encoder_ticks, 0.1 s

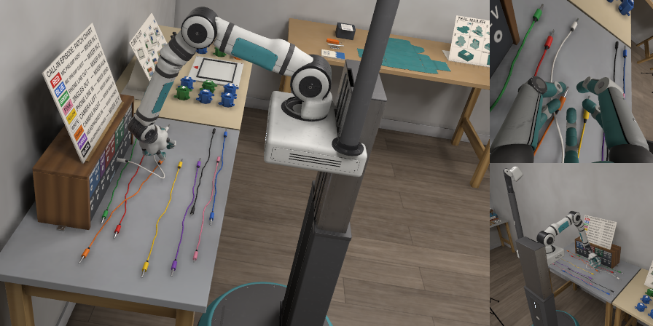R joints 3 68 93 115 -51 84, 535 -202 71, -14 -69 -71, -89 41 -22, 39, tips 0 -28 146, 27 -9 146, 16 22 146, -16 22 146, -26 -9 147. Torso joints 908. Camera 221 1493 1169, 0 -84 -55, -99 -8 13
2085,2824,3104,3356,1473,2999,39,0,-28,146,27,-9,146,16,22,146,-16,22,146,-26,-9,147,908

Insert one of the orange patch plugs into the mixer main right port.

2121,2831,3114,3304,1492,3010,40,0,-28,146,27,-9,146,16,22,146,-17,23,146,-26,-9,147,908
